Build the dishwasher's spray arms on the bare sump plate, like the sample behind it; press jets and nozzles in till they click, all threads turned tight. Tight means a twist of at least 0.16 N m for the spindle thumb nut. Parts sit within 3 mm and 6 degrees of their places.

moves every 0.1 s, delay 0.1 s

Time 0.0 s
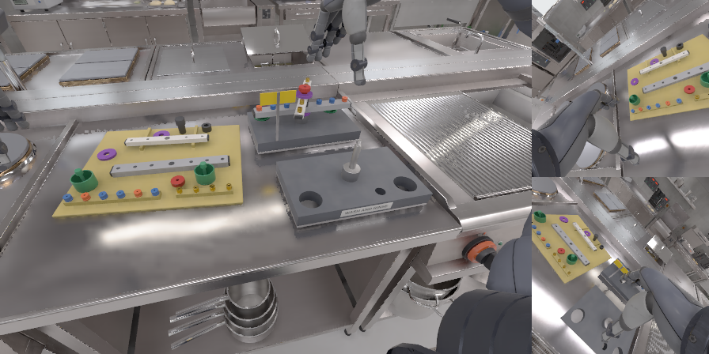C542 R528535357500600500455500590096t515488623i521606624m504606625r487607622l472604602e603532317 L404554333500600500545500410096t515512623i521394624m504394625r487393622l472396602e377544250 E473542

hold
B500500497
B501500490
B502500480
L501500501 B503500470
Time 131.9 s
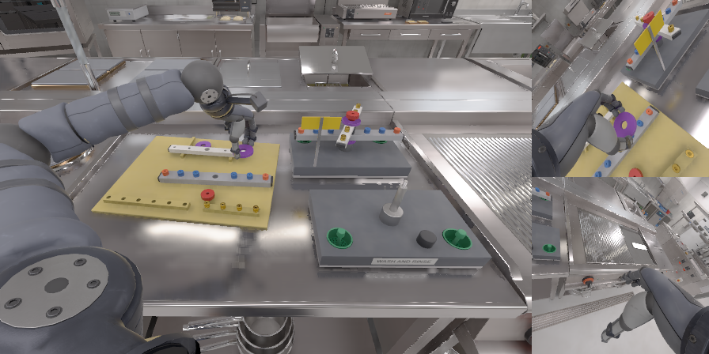C539 R630536250500600500566500575096t515488623i521606624m504606625r487607622l472604602e620533166 L489587386500600501459500409047t515484624i524422626m506423625r490459560l478460555e405554330 E541539

L547491480499505500500e533504525
L547491479500505500500e537504524
L547491479500505500500e540503523
L548492479500505500500
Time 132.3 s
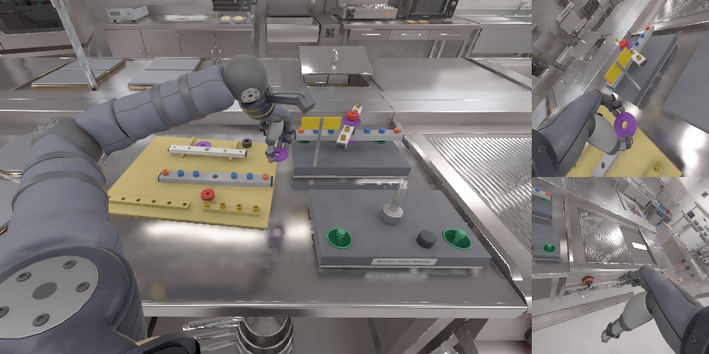C539 R630536250500600500566500575096t515488623i521606624m504606625r487607622l472604602e620533165 L511583377500600500452500412047t515484624i524422626m506423625r490459560l478460555e420557341 E541539

L548492479500504500500
L548492479500504499500
L547492479500505499500
L547493479500505500500
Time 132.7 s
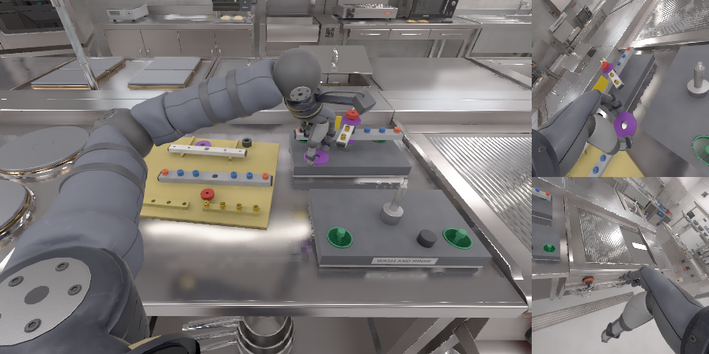C539 R629535250500600500566500575096t515488623i521606624m504606625r487607622l472604602e620533166 L532579367500600500446500416047t515484624i524422626m506423625r490459560l478460555e439557349 E541539

L548494479500504500500
L548495479500504500500e547493504
L548495479500504500500e548492500
L547495479500504499500
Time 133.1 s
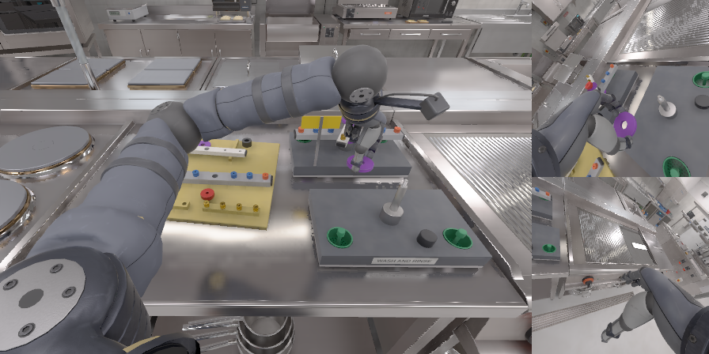C539 R629535250500600500566500575096t515488623i521606624m504606625r487607622l472604602e620533166 L553576358499600500441500419047t515484624i524422626m506423625r490459560l478460555e461555352 E541539

L544498480500503499500
L533505485501502500500
L522509490
L510507496
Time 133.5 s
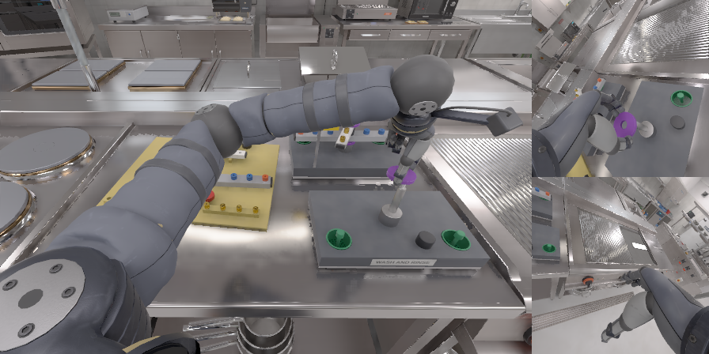C539 R629537250500600500566500575096t515488623i521606624m504606625r487607622l472604602e620533165 L571579350499600501438500422047t515484624i524422626m506423625r490459560l478460555e481556350 E541539

hold
hold
hold
L500501498502500501500
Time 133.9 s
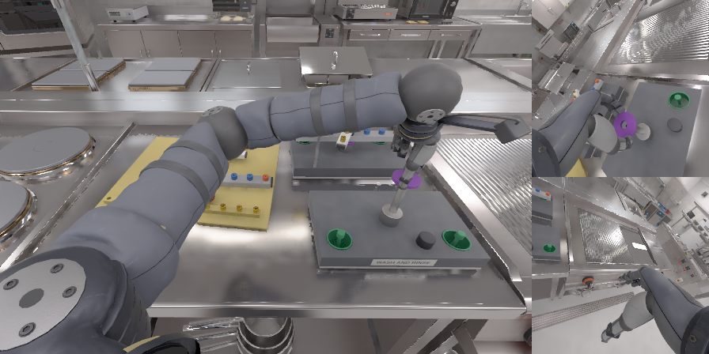C539 R630537250500600500566500575096t515488623i521606624m504606625r487607622l472604602e620533165 L572579350500600501438500422047t515484624i524422626m506423625r490459560l478460555e482556350 E541539

L501502497504500501500
L500504498503500501500
L499508500
L499513500
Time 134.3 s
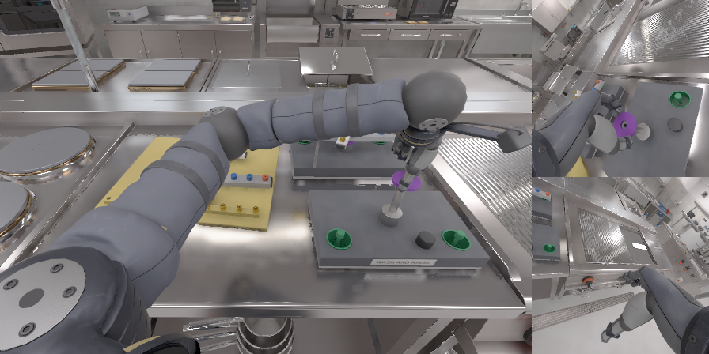C539 R629537250500600500566500575096t515488623i521606624m504606625r487607622l472604602e620533165 L572582349498600504438502422047t515484624i524422626m506423625r490459560l478460555e482557349 E541539

L500517500
L500519500
L500521500e495507501
L500522500
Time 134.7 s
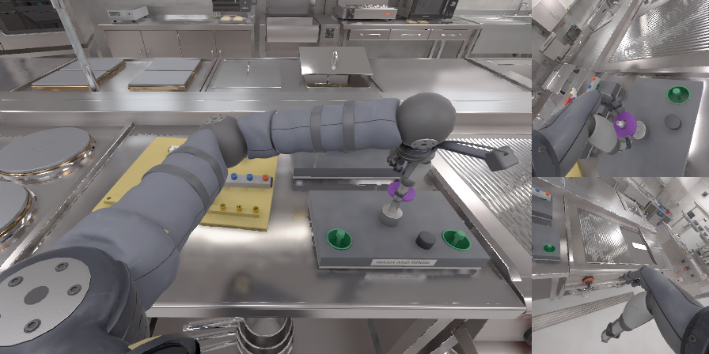C539 R630536250500600500566500575096t515488623i521606624m504606625r487607622l472604602e620533165 L572590349498600504438502422047t515484624i524422626m506423625r490459560l478460555e481560350 E541539

L500521500
L499520500
L500518500
L500513500
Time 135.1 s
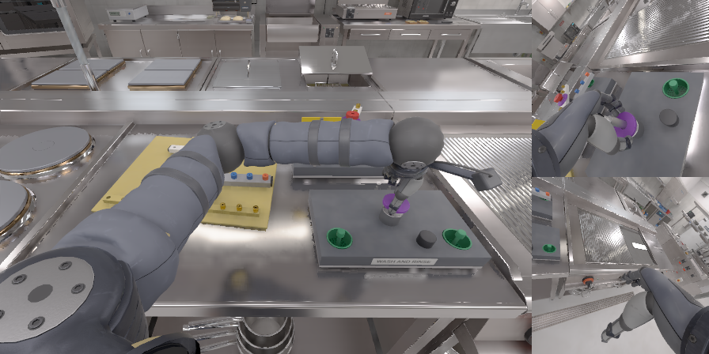C539 R629536250500600500566500575096t515488623i521606624m504606625r487607622l472604602e620533165 L572597349498600504438502422047t515484624i524422626m506423625r490459560l478460555e480563349 E541539

L500509500
L500505500
hold
hold
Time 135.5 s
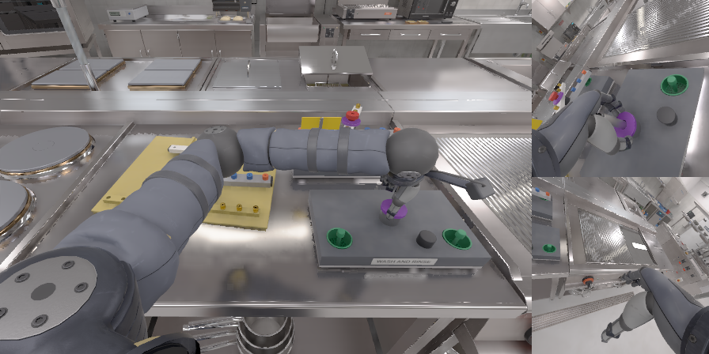C539 R629536250500600500566500575096t515488623i521606624m504606625r487607622l472604602e620533166 L572601349498600504438502422047t515484624i524422626m506423626r490459560l478460555e480566349 E541539

L499500500t501498500i500502500
L499499500t500501500i500501500m500501500
L500498500t500502500i500499500m500498500
L500496500t500503500i500497500m500497500
L499489500t500503500i500495500m500495500
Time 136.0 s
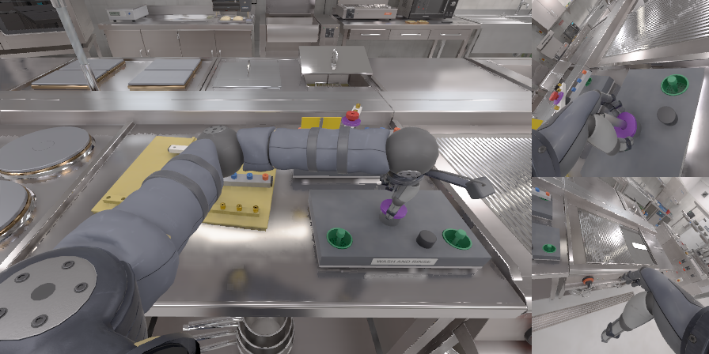C539 R629536250500600500566500575096t515488623i521606624m504606625r487607622l472604602e620533165 L572600349498600504438502422050t515487624i524421626m506422626r490459560l478460555e480565349 E541539

L494483502t500505500i500494500m500493500r500500502l500500501
L479485509500497500500r500501503l500500502
L463491515499495500500
L454497519499494500500r500500502l500500502e458497505
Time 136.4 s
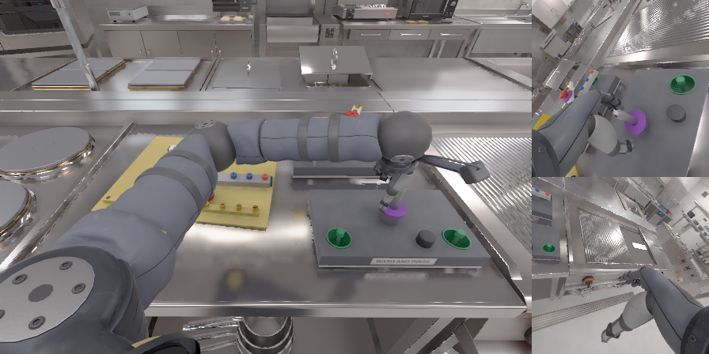C539 R629536250500600500566500575096t515488623i521606624m504606625r487607622l472604602e620533166 L565594352498600504440502420060t515491624i524416626m506415626r490460562l478460556e476563350 E541539

L452500520499493500500r500500502e454497503
L453502520499492500500r500500502l500500502e454499500
L454504520500492500500r500500502e454498497
L454504520500492500500e455499494
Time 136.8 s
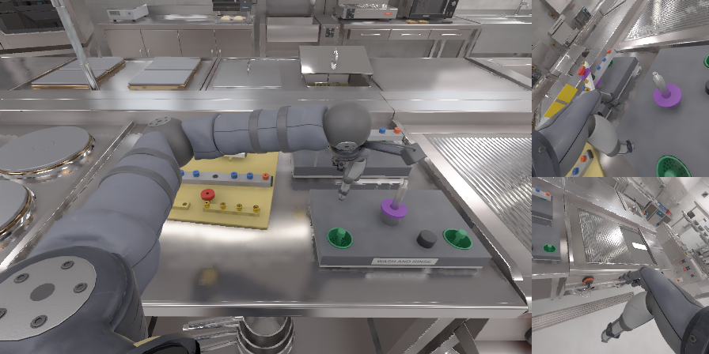C539 R630536250500600500566500575096t515488623i521606624m504606625r487607622l472604602e620533165 L545594361499600503449502414061t515491624i524415626m506415626r490460565l478460558e457562351 E541539

L453505519499492500500l501501501e456500491
L452505519499492500500e457496489
L453506520499492500500
L454506520500491500500
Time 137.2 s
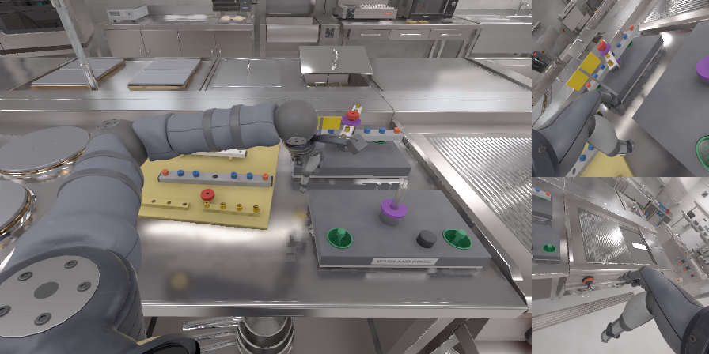C539 R630535250500600500566500575096t515488623i521606624m504606625r487607622l472604602e620533165 L524596369499600502460501408061t515492624i524415626m506415626r490460566l479461559e436561348 E541539

L454506520500491500500
L453506519499492500500
L453507519499492500500
L453508520500492500500
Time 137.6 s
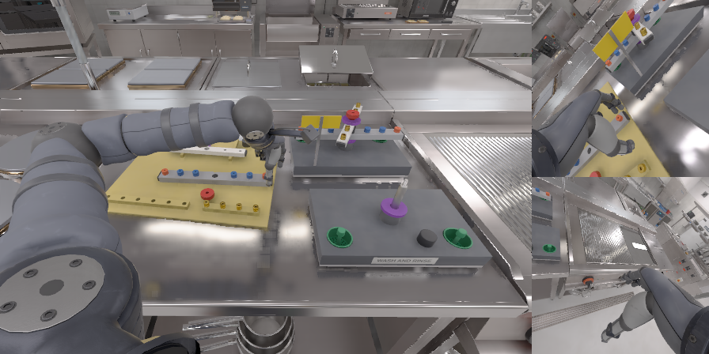C539 R629535250500600500566500575096t515488623i521606624m504606625r487607622l472604602e620533166 L503599378499600501473500404061t515492624i524415626m506415626r490460566l479461559e419559340 E541539

L454508520500492500500
L454509519500492499500
L454510519500492499500
L454511519500493500500
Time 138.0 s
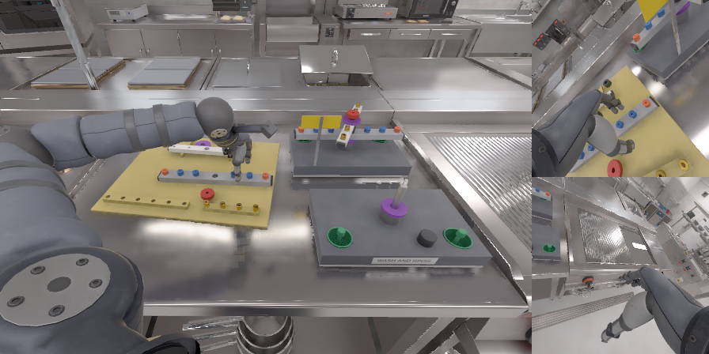C539 R629535250500600500566500575096t515488623i521606624m504606625r487607622l472604602e620533166 L482603387500600500485500401062t515492624i524415626m506415626r490460566l479461559e405555330 E541539

L457513518500494500500
L468515513500496500500
L481515508500498500500
L491509504
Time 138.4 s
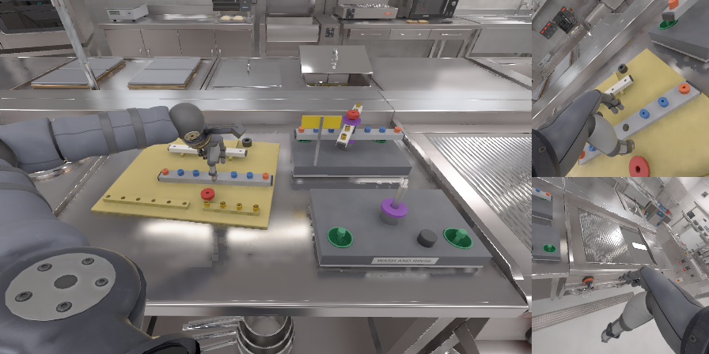C539 R630535250500600500566500575096t515488623i521606624m504606625r487607622l472604602e620533166 L466609394500600500492500400062t515492624i524415626m506415626r490460566l479461559e399551323 E541539

hold
hold
hold
L500508499t500495500i500504500m500505500
L500515499
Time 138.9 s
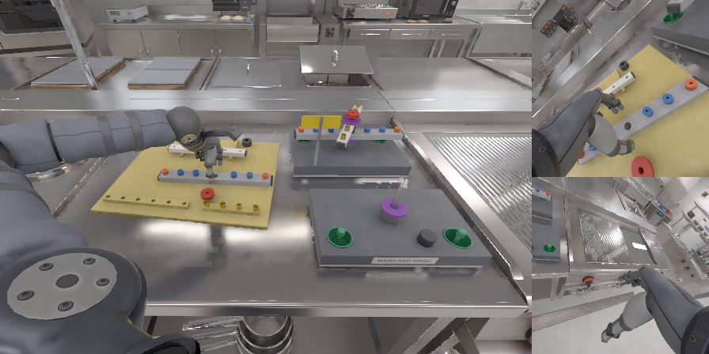C539 R630535250500600500566500575096t515488623i521606624m504606625r487607622l472604602e620533166 L465611395500600500493500400062t515492624i524415626m506415626r490460566l479461559e398551322 E541539

L501514500t500495500i500504500m500505500
L501510500t500496500i500505500m500505500
L500505500t500496500i500505500m500505500
Lt500496500i500505500m500505500
